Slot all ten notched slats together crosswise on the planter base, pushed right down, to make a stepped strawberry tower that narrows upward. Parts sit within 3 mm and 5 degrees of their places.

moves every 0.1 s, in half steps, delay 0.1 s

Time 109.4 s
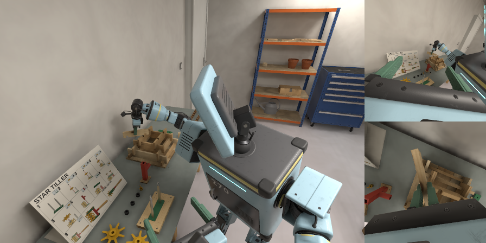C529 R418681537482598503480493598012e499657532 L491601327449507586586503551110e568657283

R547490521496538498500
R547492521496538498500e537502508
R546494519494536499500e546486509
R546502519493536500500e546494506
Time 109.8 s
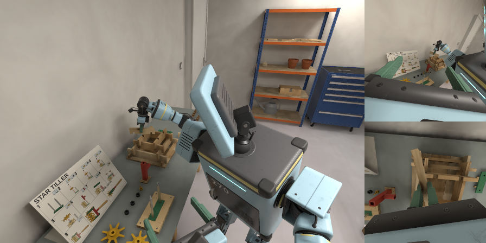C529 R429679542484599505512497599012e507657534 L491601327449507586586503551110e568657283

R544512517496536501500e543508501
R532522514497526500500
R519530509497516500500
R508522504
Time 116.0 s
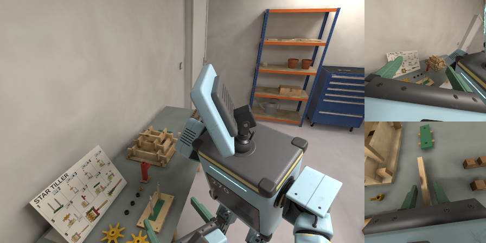C529 R504729600427567515521501598040e547684515 L491601327449507586586503551110e568657283

hold
hold
hold
hold
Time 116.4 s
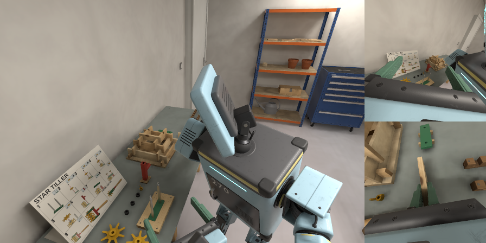C529 R504729600428568514521501598012e547684515 L491601327449507586586503551110e568657283

hold
R500496500
R500480500
R500458500e509496499
R499428498e514490499
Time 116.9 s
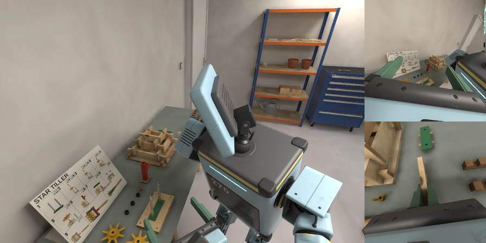C529 R504724600428568515521501598012e549683515 L491601327449507586586503551110e568657283

R499406498e521480502
R495396496
R483398490500500503500
R458414476500502503500
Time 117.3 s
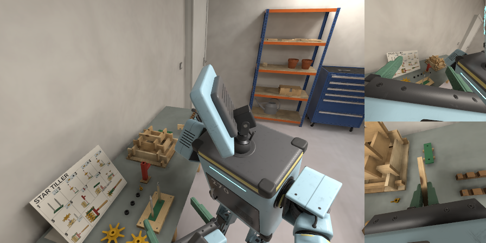C529 R503703599428567515521501598012e554678516 L491601327449507586586503551110e568657283

R434434464500504500500e504508492
R421452456500504500500e494518492
R414462453501504502500e489518495
R412468453501504502500e486516498
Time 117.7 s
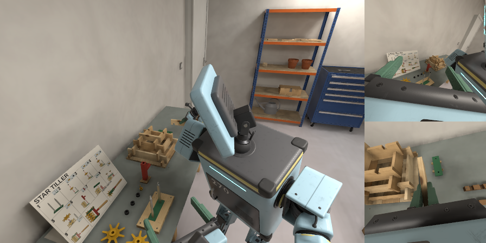C529 R486691590428568518525501597012e553681514 L491601327449507586586503551110e568657283

R411472451498504501500e481510504
R409472449498504501500e474508509
R409472449500504500500e469506512
R411474448500504500500e466504515
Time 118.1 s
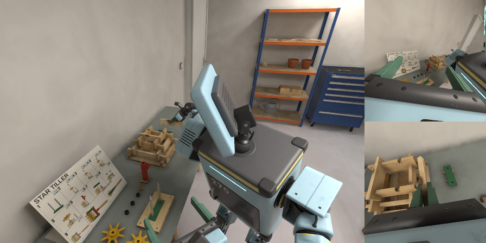C529 R466685579429568520528501596012e548683516 L491601327449507586586503551110e568657283

R412476450500504500500e463504514
R411486451501504502500
R414496453501504502500
R438512466
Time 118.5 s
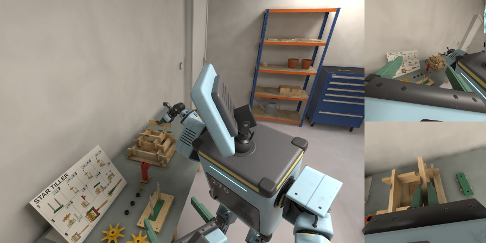C529 R447681568430567523531501595012e540684519 L491601327449507586586503551110e568657283

R467522482500502500500
R488518494
hold
hold
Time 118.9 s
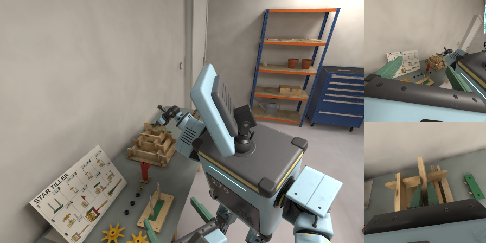C529 R442685565430567523532501595012e538686518 L491601327449507586586503551110e568657283

hold
R500500500
hold
R500506500499500498500
R503514500
R503520500
R500524500
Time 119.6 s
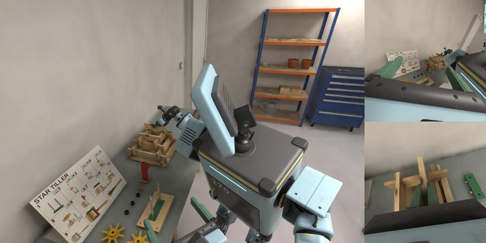C529 R443687565430568523532501595012e538686517 L491601327449507586586503551110e568657283

R500526500
R500528500
R500528500
R500526500e497516490
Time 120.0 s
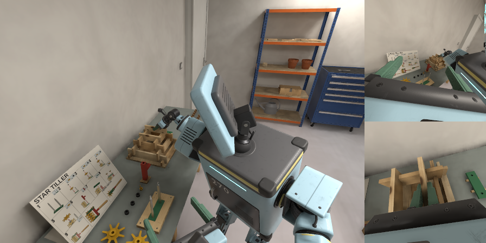C529 R442693565430568523532501595012e539689515 L491601327449507586586503551110e568657283

R500518500
R500512500
hold
hold
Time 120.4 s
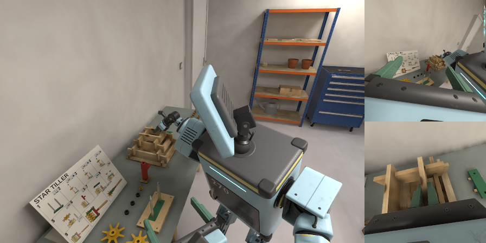C529 R442696565430568523532501595012e538691514 L491601327449507586586503551110e568657283

hold
R500506500500500500528
hold
hold
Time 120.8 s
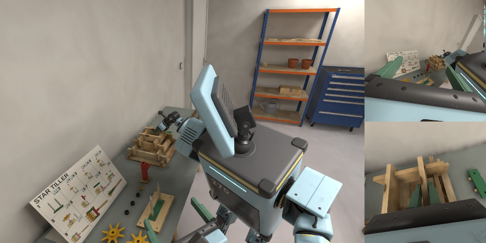C529 R443696565430568523532501595032e538691514 L491601327449507586586503551110e568657283

hold
R500498500
R500486500
R502468499500500500505
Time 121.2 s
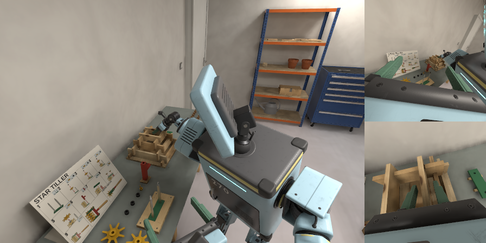C529 R443694565430568523532501595041e538690514 L491601327449507586586503551110e568657283

R509446496
R520428493500500500515
R539426486
R555432480500500500515e531478502
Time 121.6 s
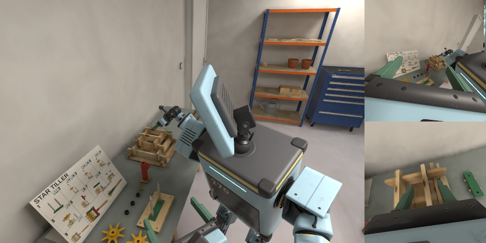C529 R447681564430568523532501595060e541684518 L491601327449507586586503551110e568657283

R562440480e536482496
R559446480498500501506e534482495
R546458484
R529472489
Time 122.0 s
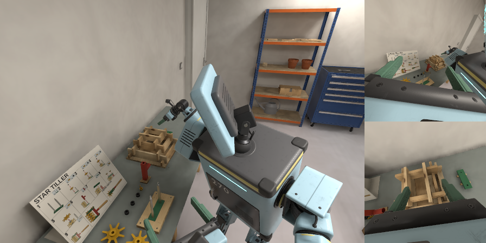C529 R460669560430568523533501595080e549681517 L491601327449507586586503551110e568657283

R514488495
hold
hold
hold
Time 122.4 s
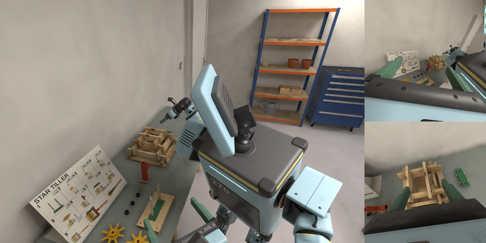C529 R461668559430568523533501595080e550680517 L491601327449507586586503551110e568657283

hold
hold
hold
hold
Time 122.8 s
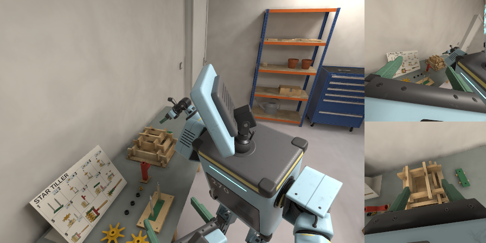C529 R461668559430568523532501595080e550680517 L491601327449507586586503551110e568657283

hold
hold
hold
hold
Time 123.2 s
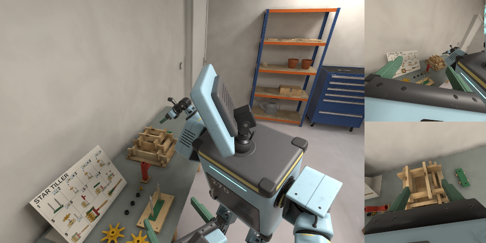C529 R461668559430568523532501595080e550680517 L491601327449507586586503551110e568657283

done
